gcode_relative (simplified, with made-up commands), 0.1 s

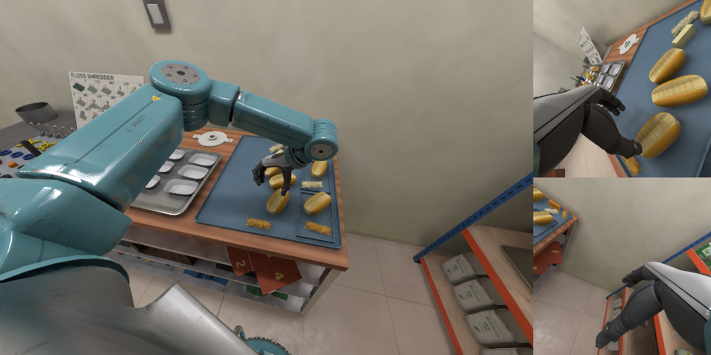R 482 -299 272, 0 0 -100, 100 0 0, 96, tips 15 -12 123, 21 106 124, 4 106 125. L 485 224 99, -16 3 -99, -6 -100 -2, 66, tips 15 -6 125, 22 -87 125, 4 -87 125. Base. Head 32 44. Camera 158 43 495, 61 38 -69, 52 -85 0

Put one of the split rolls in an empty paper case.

T2 G91 G1 X-3.7 Y-4.9 Z-3.1 A-0.2 B0.2 C0.6 S66.0
